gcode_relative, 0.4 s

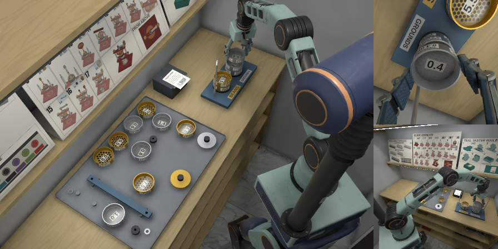R 716 -82 139, 16 -3 -99, 11 99 -1, 78. Base. Camera -323 571 1252, 55 -22 -81, -37 -93 0

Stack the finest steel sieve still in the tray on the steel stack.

G91 G1 X2.4 Y1.0 Z-2.7 A0.2 B0.1 C-0.4 S72.1
